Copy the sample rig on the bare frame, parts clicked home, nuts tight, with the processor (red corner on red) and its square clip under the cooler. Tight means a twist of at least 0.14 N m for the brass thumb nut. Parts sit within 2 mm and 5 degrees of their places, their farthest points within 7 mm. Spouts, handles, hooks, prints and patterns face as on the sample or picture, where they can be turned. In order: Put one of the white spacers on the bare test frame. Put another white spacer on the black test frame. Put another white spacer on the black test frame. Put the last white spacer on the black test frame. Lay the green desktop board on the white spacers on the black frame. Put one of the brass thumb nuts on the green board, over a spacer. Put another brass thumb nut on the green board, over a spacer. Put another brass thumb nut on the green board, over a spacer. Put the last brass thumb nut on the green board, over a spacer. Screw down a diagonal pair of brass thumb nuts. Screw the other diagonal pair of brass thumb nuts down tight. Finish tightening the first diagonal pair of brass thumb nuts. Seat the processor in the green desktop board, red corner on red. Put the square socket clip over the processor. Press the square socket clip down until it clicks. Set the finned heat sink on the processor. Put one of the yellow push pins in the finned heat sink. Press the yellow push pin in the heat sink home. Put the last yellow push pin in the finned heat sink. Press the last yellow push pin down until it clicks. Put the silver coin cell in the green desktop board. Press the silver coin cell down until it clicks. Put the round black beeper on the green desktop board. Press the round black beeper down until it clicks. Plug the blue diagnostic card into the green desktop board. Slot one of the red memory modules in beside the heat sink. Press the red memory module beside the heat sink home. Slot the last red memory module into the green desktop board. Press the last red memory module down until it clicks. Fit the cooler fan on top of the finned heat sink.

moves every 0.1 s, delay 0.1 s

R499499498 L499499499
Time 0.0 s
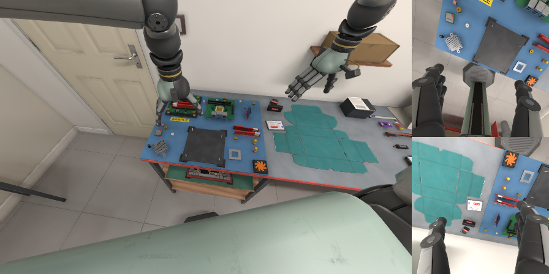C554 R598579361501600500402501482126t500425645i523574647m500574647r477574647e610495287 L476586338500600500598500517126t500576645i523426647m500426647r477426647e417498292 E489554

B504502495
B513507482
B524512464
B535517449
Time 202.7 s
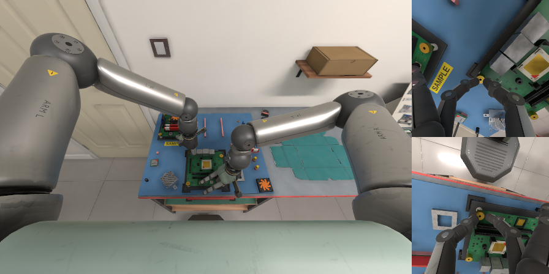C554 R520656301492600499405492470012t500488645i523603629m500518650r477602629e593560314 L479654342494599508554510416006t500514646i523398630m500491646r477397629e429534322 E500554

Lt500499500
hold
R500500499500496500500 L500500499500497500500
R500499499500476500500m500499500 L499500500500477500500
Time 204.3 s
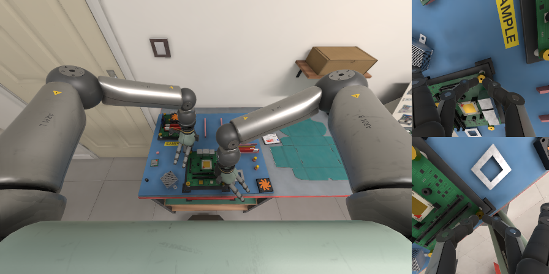C554 R520656301506600495585492448005t500488645i523603629m500511647r477602629e577550321 L478654342497599490528510595005t500512645i523398630m500490647r477397629e420550322 E500554

R500499498501442500500 L499500497500442501500e487503496
R500499498501441500500 L500500497500442501500
R501500498500443500500 L501499498501443500500
R500500498500443500500e495491500 L501499498501442500500
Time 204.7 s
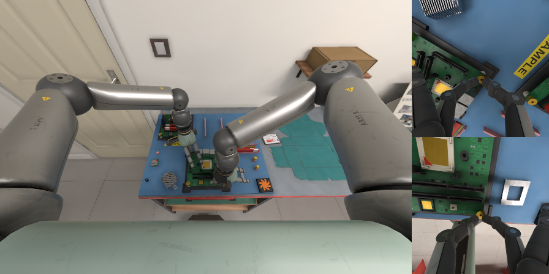C554 R520656301508600501595492531005t500488645i523603629m500511647r477602629e572546322 L478654342505599491446510584005t500512645i523398630m500490647r477397629e413553320 E500554

R500500498500443500500 L501500498500442500500e489513495
R501499499501443501500 L501500497500443500500
R501500499501445501500 L502499498500446500500
R501505498500466500500 L501505497500466501500
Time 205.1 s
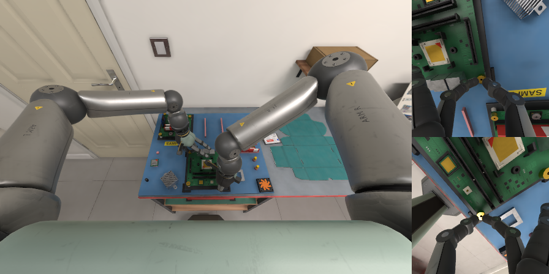C554 R520655301504600507539492592005t500488645i523603629m500511647r477602629e571542322 L478654342510599499402510514005t500512645i523398630m500490647r477397629e407559317 E500554

R501506499500488500500 L501506500
R500506499 L500506500500498500500
R500507498499505500500 L500504500500504499500
R500507498499525500500m500501502 L500503500500524499500
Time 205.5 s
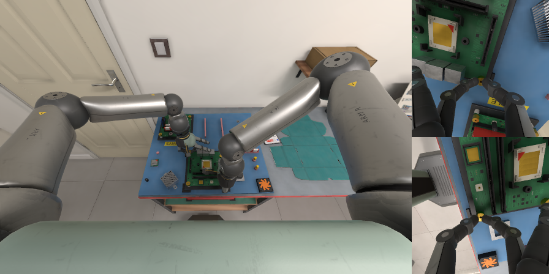C554 R520657301502600508509492599004t500488645i523603629m500510645r477602629e572542322 L478656342510600502402510483005t500512645i523398630m500490647r477397629e406562317 E500554

R500506498499546500500 L500503500500546500500e509491505
R500506498498557500500t500499500m500501503 L500503501500557500500
R500506498498559500500 L500503501499559499500
R501506498499560500500m500501503e504513500 L501503501499559499500e519486509
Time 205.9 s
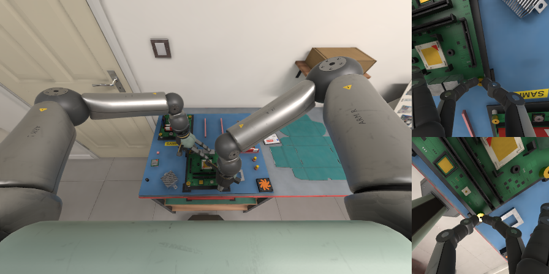C554 R520657302506600506560492580004t500488645i523603629m500510645r477602629e571545323 L478657342509600497408510537004t500511644i523398630m500490646r477397629e409559318 E500554

R501506498499558500500e506513500 L502502501500558499500t500502501
R501506498498559501500m500502504 L502502501500559499500
R500506497498560501500 L503503500499560499500t500503502
R501507497499559500500e512515497 L504502500499559500500
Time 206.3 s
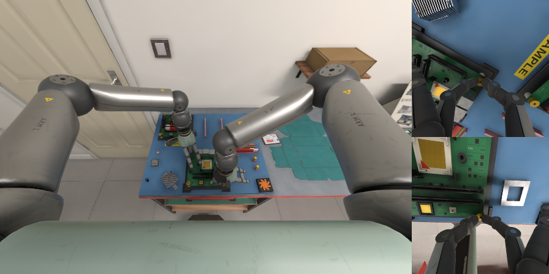C554 R521657302508600500600492506004t500488645i523603629m500510645r477602629e574549322 L477657343503600491468510594004t500511644i523398630m500489646r477397629e416552321 E500554

R500507497499560500500m500504504e514514496 L504502499499560500500e523490506
R500507497499559501500e518515495 L503503499499559499500e520491504
R499506497499558501500t500501500m500505504e519517494 L501502499499558499500
R499507497499559501500m500506504e520518493 L501503498499559500500
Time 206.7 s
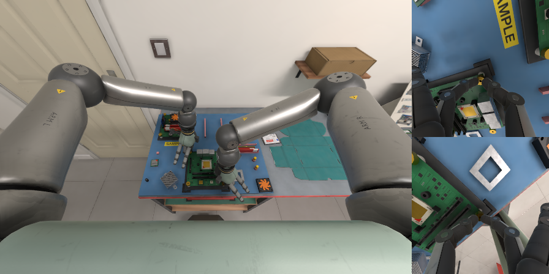C554 R521657302505600494570492429003t500487645i523603629m500508646r477602629e580552321 L478656343495599491551510586005t500512645i523398630m500489646r477397629e424547323 E500554

R499507498499560501500m500507504e519517492 L501502498500559500500
R499506498500561500500m500508504e517515493 L501502498499560499500t500503502
R499506498500559500500t500502500e515515493 L501502498499559500500
R499506498499559500500m500509505e515515492 L500502498499560500500e504495499
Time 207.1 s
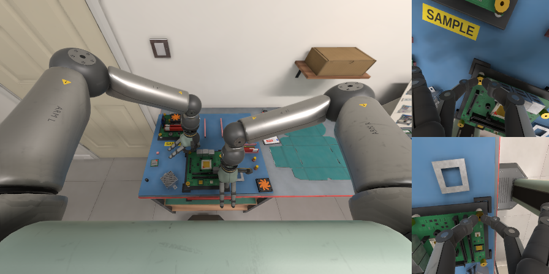C554 R521657301498600493491493401003t500487645i523603629m500508646r477602629e587557318 L478657344490599498598510518005t500512645i523398630m500489646r477397629e431540323 E500554

R499506498499558500500e513514493 L500502498499558500500t500503501e495500499
R499506498499560500500m500510505e510513494 L500503498499559499500
R499505498500557500500m500511505e507512495 L499502497500556499500
R499501499500536500500e502502499 L499497498500536500500m500501501
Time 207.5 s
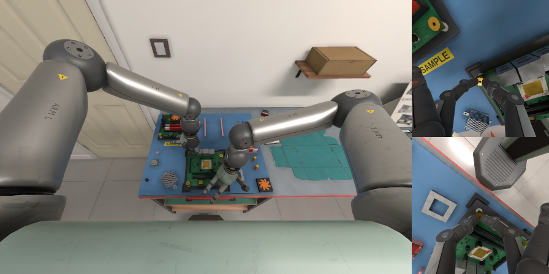C554 R521657301493600496419492441003t500487645i523603629m500508646r477602629e593561315 L479656343492599506577510437005t500512645i523398630m500489646r477397629e431536323 E500554

R499497499500513500500m500512505 L499493498t500503501
R499497499m500512504 L499494499500503500500
R499498498m500505501 Lt500499499
Rt500499500m500495497 Lm500500499
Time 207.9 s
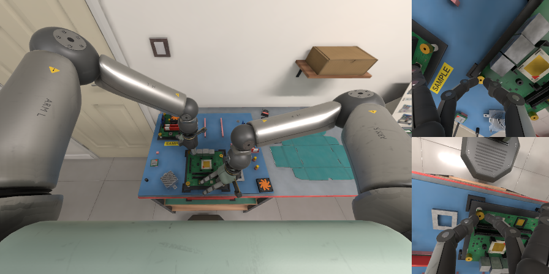C554 R521656301492600499405492470011t500488645i523603629m500517650r477602629e593560314 L479654343494599509554511416007t500514646i523398630m500490647r477397629e431531321 E500554

Rm500492496 Lt500498499
L500499499
hold
R500500499500496500500 L500500499500496500500
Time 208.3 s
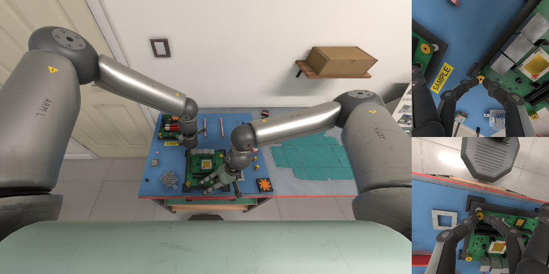C554 R521655301492600499405492470006t500488645i523603629m500512647r477602629e593560315 L479654343494599509554511416005t500513645i523398630m500490646r477397629e431531321 E500554

R500500499500476500500e498495501 L500500499500476500500
R500500500500455500500 L500500499500455500500
R499500501501444500500 L499500500500444500500
R499501500501442500500e488490506 L498500500500442500500
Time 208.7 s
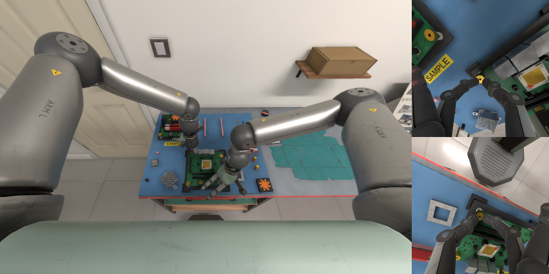C554 R521656301493600496420492440006t500488645i523603629m500511647r477602629e592559315 L479655343492599506578510439005t500513645i523398630m500490646r477397629e431534322 E500554

R499500499500442500500 L497499500500442501500
R499499499500443500500 L498499499501443501500
R499499499501443500500 L499500499501443501500
R499500499501441500500 L498500499500442501500
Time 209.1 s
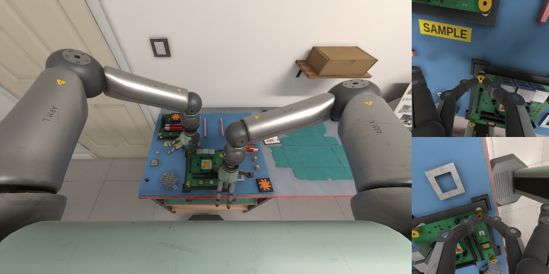C554 R521656301498600492493492401006t500488645i523603629m500511647r477602629e587555318 L478654343490599497598510520005t500513645i523398630m500490646r477397629e428542323 E500554

R499500499501442500500e481489506 L498500498500442500500
R499500499500443500500 L498500498501442500500
R499499498500442500500 L499500498501443501500e487510498
R499499498500443501500e485489504 L499499498500443501500e488504497
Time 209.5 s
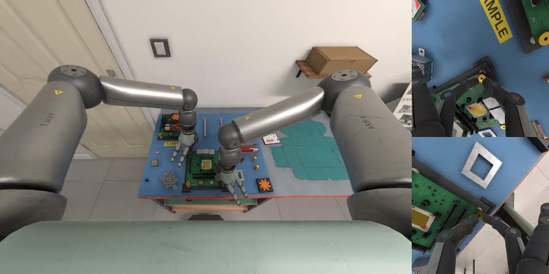C554 R521656301505600494572492431006t500488645i523603629m500511647r477602629e579551320 L478655342496599491548510587005t500513645i523398630m500490646r477397629e421550322 E500554

R500499498501442501500 L500499497500442500500
R500499499501443501500 L500499498501443500500
R500501497500442500500 L499502497500442501500e482515493
R500499498501442500500 L500499498500442501500
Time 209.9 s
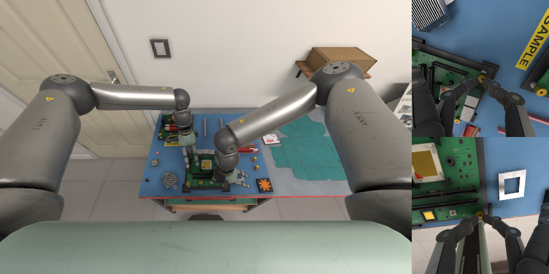C554 R520656301507600499599493509006t500488645i523603629m500511647r477602629e573547322 L478655342504599490466510593005t500513645i523398630m500490646r477397629e414554320 E500554

R500500498501442500500 L501499497500443500500
R501500498500443500500e499490500 L502499497501443500500
R501499499500443500500 L502499498501442501500
R501500499501446501500 L502500499500446501500
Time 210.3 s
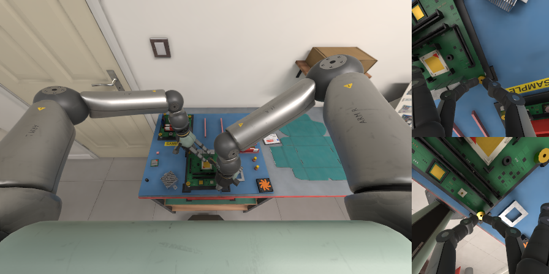C554 R521656300506600505558493581006t500488645i523603629m500511647r477602629e570543322 L478655341510599497407510535005t500513645i523398630m500490646r477397629e407560317 E500554

R501504498500467501500 L501504499500467500500
R500507499500488500500 L500507499
R500507499 L500506499500498500500
R500507498500504500500 L500504499500504500500e503498502
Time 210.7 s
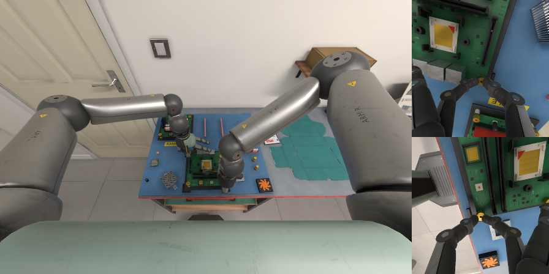C554 R520657301502600508510492599005t500488645i523603629m500510645r477602629e571542322 L478657341510599502402510484005t500512645i523398630m500490646r477397629e406564316 E500554

R500507498499525500500 L500504500500524500500
R500506498498547500500m500501503 L500503500500546500500
R500506499498556500500e498512501 L500503501499556499500
R500506498499558500500m500501504e499512501 L501503502499558499500
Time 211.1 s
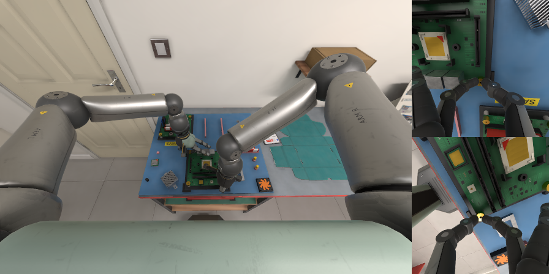C554 R521657302504600507542492590005t500488645i523603629m500510645r477602629e571543323 L478657342509600499402509517004t500511644i523398630m500490646r477397629e407562318 E500554

R500506498499559500500e503515500 L502503501499559499500t500502502
R500507498499559501500t500501500e508515499 L502503500500559499500t500503502
R501507498498559501500m500502504 L503503500499559499500
R501507498498560501500 L503503500499560499500t500503502e524484508
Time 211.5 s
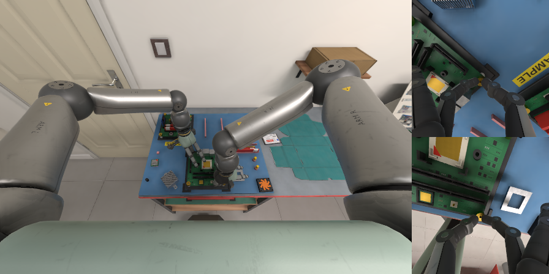C554 R521657302508600502596492528005t500487645i523603629m500510646r477602629e572546322 L477656343505600492448510585004t500511644i523398630m500490646r477397629e413556320 E500554

R500507498499560500500m500503504 L503503499499560500500t500503502
R500507497499559500500 L502503498499559500500
R500507497499559501500m500505504 L502503498499558499500
R500507498499558501500t500501499e519516494 L502503498499558500500
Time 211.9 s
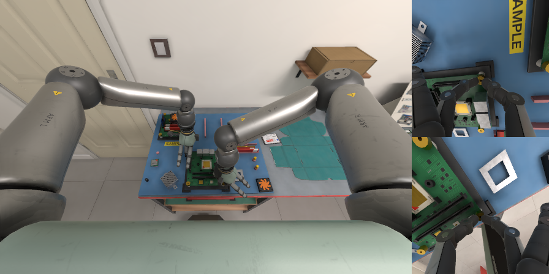C554 R521657302507600495583492445003t500487645i523603629m500508646r477602629e577551321 L478656343497600491532510594004t500511644i523398630m500490646r477397629e422548322 E500554

R500507498499560501500m500506504e519515493 L502503498499560500500t500504502
R500507498499560501500m500507504e518515493 L501503498499560500500e516489502
R500507498499559500500e517515493 L501503498499559500500m500501500
R500507498499560500500m500508505e516517492 L501503498499559500500t500505503
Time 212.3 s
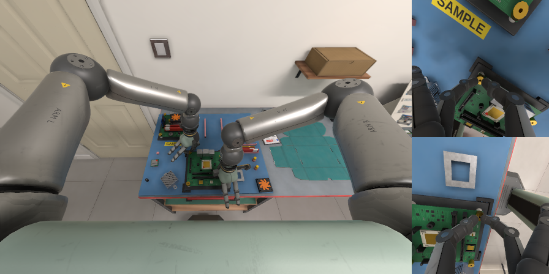C554 R521657301500600492513492401002t500487645i523603629m500508646r477602629e585556319 L478657343491600496592510538005t500511644i523398630m500489647r477397629e429542323 E500554

R500507498500560500500t500502500m500509505e515517492 L501502498499559500500
R500507499500559500500m500510505e512515493 L501502498499559500500e501493499
R500507499499560500500m500511505e509514494 L500503497499560500500t500505502m500502500e493502500
R500506498499557500500m500511505e507512495 L499502497499556500500
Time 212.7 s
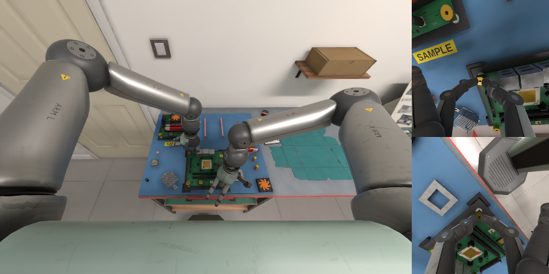C554 R520657301494600495434492425002t500487645i523603629m500507646r477602629e591560316 L479657343491599505589510456006t500512646i523398630m500489647r477397629e432537323 E500554

R500502498500535500500m500512505e503507497 L499498498499535500500
R500497498500514500500 L499493498500514500500t500505501
R499492498m500512504 L499488498
R500488498500501499500t500499500m500502500e497487503 L499486499t500499499m500499500
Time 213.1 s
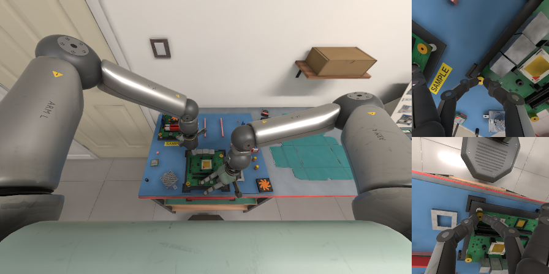C554 R521656301492600499405492469007t500489645i523603629m500514649r477602629e593562314 L479656342494599508554510416007t500515647i523398630m500490647r477397629e430534322 E500554

R500491498m500494497e497487503 L500490499t500497499m500499500
Rm500492497
Lt500497499
hold
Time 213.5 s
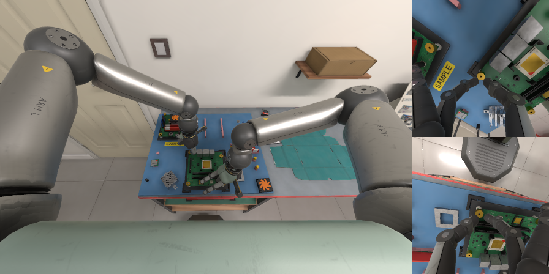C554 R521653300492600499405492470008t500488645i523603629m500513648r477602629e593558315 L479652343494599509554511416007t500514646i523398630m500489647r477397629e429531321 E500554

Rm500499499
L499496498
R499499499 L499493498
L499494499
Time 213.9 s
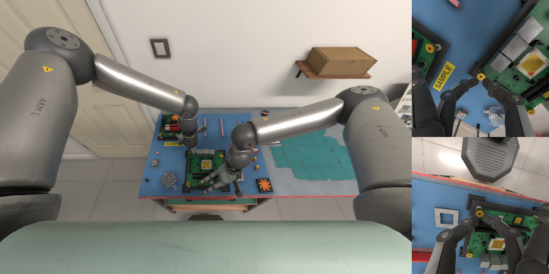C554 R521654300492600499405492470005t500488645i523603629m500511647r477602629e593558315 L479651342494599508554510416006t500513645i523398630m500489647r477397629e429531321 E500554

hold
hold
hold
Lt500503501m500497501
L500499499t500518505m500482504
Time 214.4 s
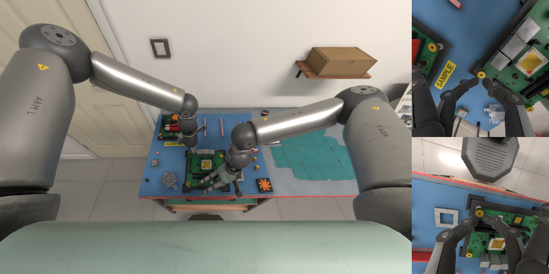C554 R521653301492600499405492470005t500488645i523603629m500511647r477602629e593558315 L479650342494599508554510416006t500513645i523398630m500489647r477397629e428530321 E500554

Lt500539506m500459505
Lt500556500m500445500
Lt500547496m500452495
Lm500471494
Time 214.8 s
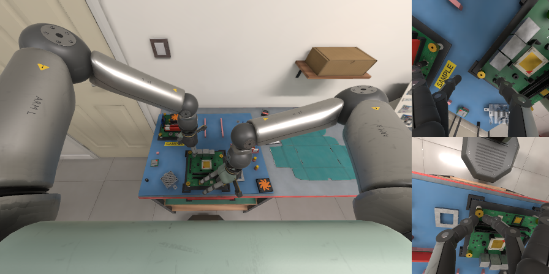C554 R521653301492600499405492470005t500488645i523603629m500511647r477602629e593558315 L479650342494599509554510416087t500551651i523398630m500446652r477397629e429530321 E500554

Lt500518494
Lt500510497
hold
Lt500503499
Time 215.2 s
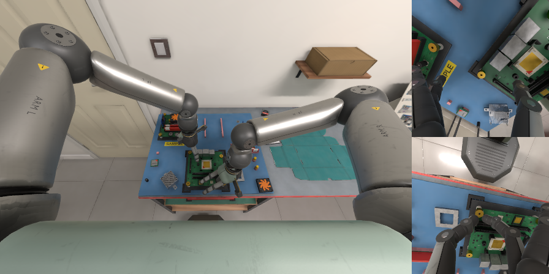C554 R521653301492600499405492470005t500488645i523603629m500511647r477602629e593558315 L479650342494599509554510416126t500574645i523398630m500427647r477397629e429530321 E500554

Rt500497501m500503501
Rt500482506m500518505
Rt500459506m500541505
Rt500447501m500555500
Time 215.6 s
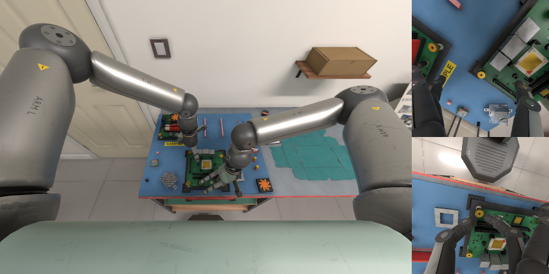C554 R521653301492600499405492470021t500480648i523603629m500519650r477602629e593558315 L479650342494599509554510416126t500575645i523398630m500427647r477397629e429530321 E500554

Rt500452496m500548495
Rm500529494
Rt500481495
hold
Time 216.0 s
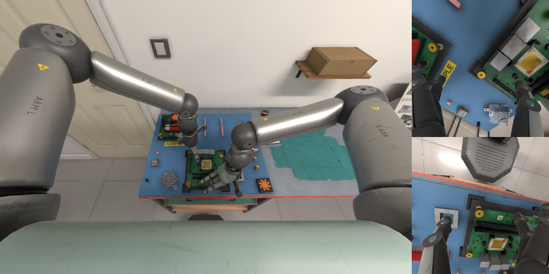C554 R521653301492600499405492470123t500431647i523603629m500571648r477602629e593558315 L479650342494599509554510416126t500576645i523398630m500427647r477397629e429530321 E500554

Rt500495498
R500496499t500502499m500497500 L500497499500499500500t500496500m500503500
R500489499t500506499m500494500e501489501 L500493499500497500500t500493500m500506500
R500487499500491500500t500509499m500491500e498477503 L501492499499487501500t500490500m500509500
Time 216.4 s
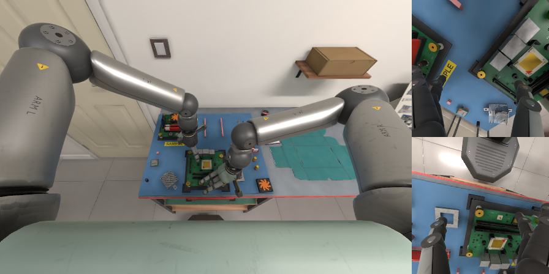C554 R521652300492600499405492470126t500427646i523603629m500572647r477602629e593557315 L479649342494599508555510417126t500574645i523398630m500428647r477397629e429530321 E500554

R499490499500475500500t500510499m500490499e496478503 L501495499498473503500t500489500m500510500
R499494500501461500500t500509499m500489499e495487503 L501498499497461504500t500490500m500511500
R500497500501453500500t500508500m500489500e494492503 L501500499496454505500t500492500m500510500e507507503
R500499499501447500500t500507500m500490500 L501500499495450504500t500494499m500510499e506518504
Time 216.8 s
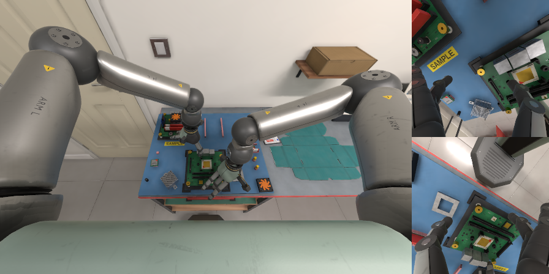C554 R521648301493600496426493433103t500438645i523603629m500559646r477602629e591549316 L479647342488599500585511449104t500562645i523398630m500441647r477397629e431531322 E500554

R499499499501447500500t500506500m500489500 L501500499495450504500t500495499m500510499
R498499499501447500500t500507500m500489499 L499500499494450502500t500494500m500511500
R499499500501447500500t500507500m500488494e487490504 L499500499494450501500t500493500m500511496
R499499499501447500500t500508499m500488489 L498500500494450500500t500491500m500512491
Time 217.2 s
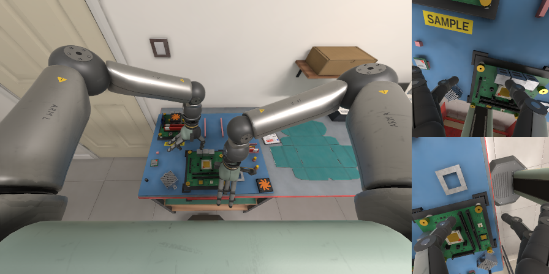C554 R521648301498600493496493400083t500445645i523603629m500546646r477602629e587546318 L479647342491598482597513520086t500556645i523398630m500453646r477397629e431539323 E500554

R499500499501447500500t500509500m500489486 L498501499495450499500t500491500m500512487
R499501499501446500500t500509497m500490489 L498501499495450497500t500491497m500510487
R500500499501446501500t500509494m500490494 L498501499496450496500t500491494m500510492
R500500499501447501500t500509491m500489498 L498501498496451496500t500491491m500510496
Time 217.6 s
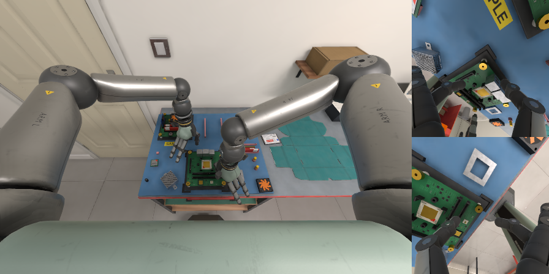C554 R521649301503600495569494428059t500454644i523603629m500531632r477602629e581543319 L480648342511596474558515580060t500546644i523398630m500468633r477397629e419548321 E500554

R500500498501446501500t500509488m500490500 L498501497497452495500t500491489m500510499
R500500498501447501500t500510489m500495500 L499505498499463496500t500491489m500505500
R500500499501446501500t500510492m500495500 L500514498499478497500t500490492m500505500
R500500499500448501500t500508496 L502518498500491499500t500492495m500504500
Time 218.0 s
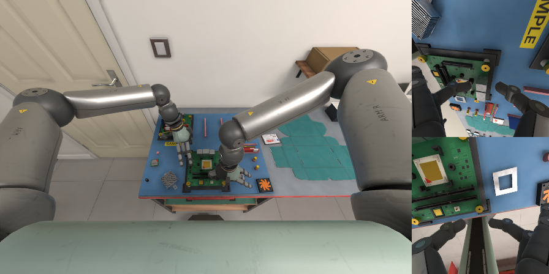C554 R521649301505600498600495499037t500467631i523603629m500521631r477602629e578540320 L480650342531594483503517599039t500534632i523398630m500478631r477397629e401558314 E500554

R501501499500448501500t500507499 L501515499500497500500t500493498
R502501499500449501500t500506500 L501509499t500494500
R501500499500450501500t500507501 L501503499t500493501
R500505499500460500500t500505500e498498501 Lt500495501
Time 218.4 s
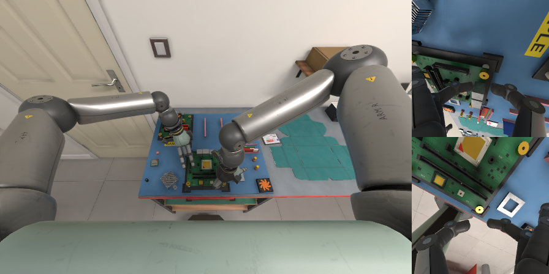C554 R521649301504600501572497569027t500474629i523603629m500519631r477602629e576538320 L480656342532594484498517598028t500526629i523398630m500481631r477397629e399562313 E500554

R500515499500477500500t500504500e495507502 Lt500496500
R500520499500490500500t500501499i500499501m500496498r500499500 Lt500500499m500503499
R500516499i500500501m500500499r500500499 Lt500496497i500502502m500509496r500504504
R501509499t500501500m500501500r500501499 Lt500498500i500500499m500499500r500500501
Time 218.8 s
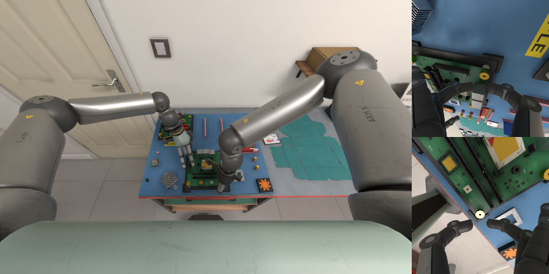C554 R521656301503600502547497588021t500478629i523602629m500517630r477601630e574541321 L480656342532594485498517599022t500522629i523398630m500482630r477397629e400563313 E500554

Lm500497501
Rr500501500 Li500498498m500495502
Rt500501500i500501499 Li500496496r500499499
R500500499500499500500 Li500496496
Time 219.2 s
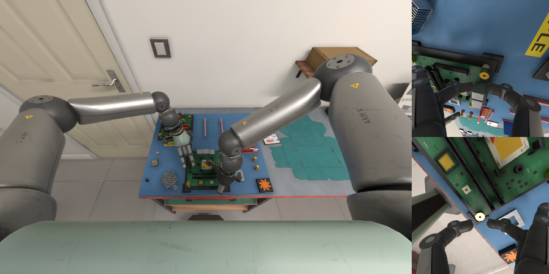C554 R521657301503600502548497588022t500479629i523601631m500519630r477604628e574543321 L480656342532594485498517599021t500520629i523401632m500482630r477399630e399562313 E500554

Lr500498498
Ri500502498 Li500496496
Li500496496
hold
hold
R500499499
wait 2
R500503500501500501500 L497502499
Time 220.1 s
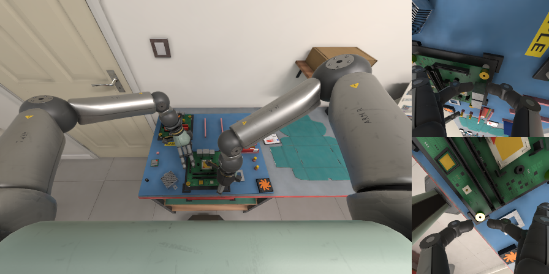C554 R521657301503600502547497588022t500479629i523601631m500519630r477602630e574543321 L480656342532594485498517599021t500520629i523401632m500481630r477399631e400562313 E500554

R500506501502501502500 L495506499
R500509501 L495510500
R500511500501500501500 L496511500
R500510499 L498509499
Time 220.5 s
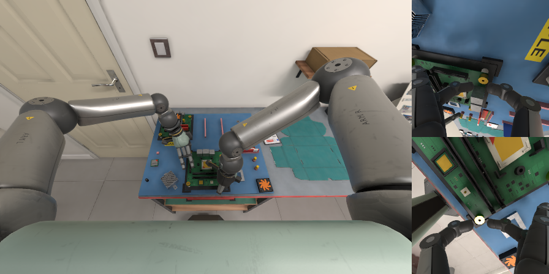C554 R521660302502600503548496588022t500479629i523601631m500519630r477602630e574545321 L478659342532593484498517599021t500520629i523401632m500481630r477399631e399564313 E500554

R500507499 L500507499
hold
R501500499 L500501499
hold
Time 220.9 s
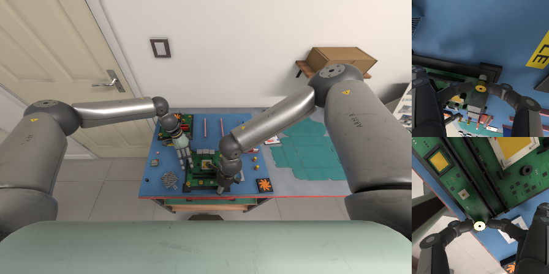C554 R521663302501600504547496588022t500479629i523601631m500519630r477602630e574548321 L478662342532593484498517599021t500520629i523401632m500481630r477399631e399565312 E500554

hold
Rt500502500i500502498m500498500 Lt500498500i500497497m500501500r500498498
Rt500505500m500495500 Lt500495500m500505500
hold
Rt500499500m500495500 Lt500496500m500505500r500498498
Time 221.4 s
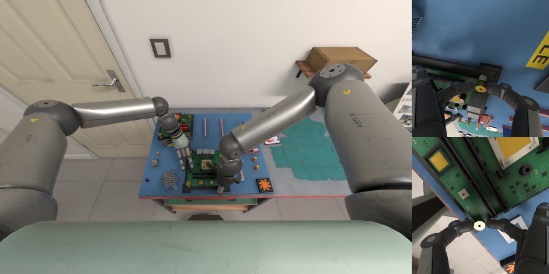C554 R521663302501600504547496588017t500481629i523600631m500516631r477602630e574548321 L477662342532594485498517599017t500518629i523401633m500484630r477399631e399565312 E500554

Rm500495500 Lt500501499m500505500
Rt500503498i500502498m500494497 Lt500497498m500505498
Rt500512493i500499501m500484489r500497502 Lt500490493i500499499m500516490r500501500
Rt500519488i500496503m500476481r500494505 Lt500483489i500502501m500524482r500504503
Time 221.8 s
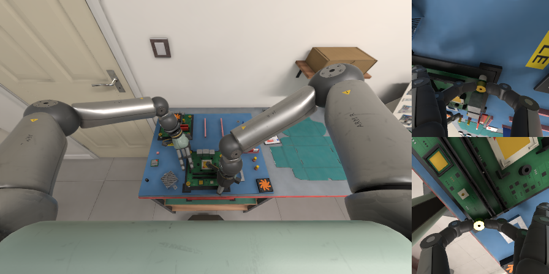C554 R521663302501600504547496588014t500481629i523600632m500513630r477602630e574548321 L477662342532594485498517599014t500518629i523402633m500487630r477400631e399565312 E500554

R500499499500502500500t500519488i500494505m500474480r500492506 L501499499500501501500t500481487i500505504m500526479r500506505
R500499499500510500500t500520488i500493505m500473480r500494505 L501499499500510500500t500480487i500505504m500528479r500505504e511493507
R500499499500519500500i500494505r500496503 L501499499500520500500i500503502r500504502
R501499499500524500500i500494504m500472479r500498501 L501499500500524500500t500480487i500502502r500503502
